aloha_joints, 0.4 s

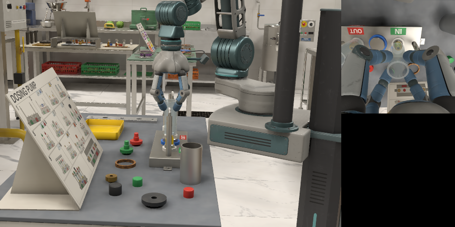R joints 31 -110 4 120 -1 56 5, 260 219 172, -1 -1 -100, 27 96 -1, 33, tips 0 -26 156, 26 0 158, 0 26 157, -26 0 157. Torso joints 594. Base. Camera -407 1343 463, 49 -84 -24, -86 -51 3
[0.544, -1.916, 0.071, 2.094, -0.012, 0.984, 0.089, 0.21, 0.000, -0.026, 0.156, 0.026, 0.000, 0.158, 0.000, 0.026, 0.157, -0.026, 0.000, 0.157, 0.594, 0.000, 0.000, 0.000]

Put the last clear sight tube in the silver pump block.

[0.551, -1.926, 0.075, 2.117, -0.011, 0.940, 0.091, 0.11, 0.000, -0.019, 0.153, 0.010, 0.000, 0.151, 0.000, 0.012, 0.151, -0.011, 0.000, 0.151, 0.594, 0.000, 0.000, 0.000]
